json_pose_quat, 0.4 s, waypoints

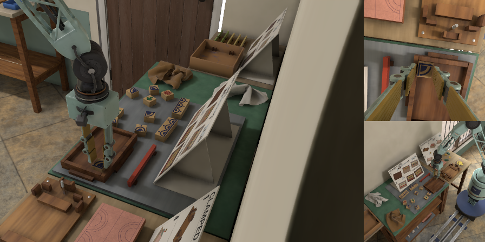R 416 -443 906, 0 0 -100, 0 100 0, 44. Base. Camera -201 -897 1645, 75 24 -61, 35 -93 7
{"arm": {"position": [0.416, -0.443, 0.906], "rotation": [0.001, -0.002, 1.000, -0.001], "gripper": 0.044}, "base": [0.000, 0.000, 0.000]}

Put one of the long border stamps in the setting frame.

{"arm": {"position": [0.550, -0.496, 0.921], "rotation": [0.000, 0.010, 1.000, 0.000], "gripper": 0.052}}
